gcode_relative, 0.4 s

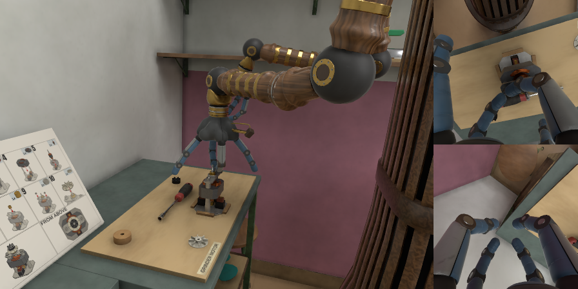R 524 -427 247, 39 -16 -91, 23 97 -7, 44, tips 0 -32 179, 32 0 179, 0 31 179, -31 0 179. L 453 -76 121, 1 0 -100, -49 87 0, 5, tips 0 12 161, 129 0 170, 0 -12 161, -128 0 171. Base. Camera 199 815 471, 26 -93 -27, -96 -29 4

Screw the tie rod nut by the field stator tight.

T1 G91 G1 X0.0 Y0.0 Z0.0 A0.0 B0.0 C0.0 S44.0
T2 G91 G1 X-0.5 Y-0.6 Z0.2 A0.0 B0.1 C2.7 S3.7
T2 M100 (thumb) 0.0 1.2 1.0
T2 M100 (middle) 0.2 -2.0 1.6
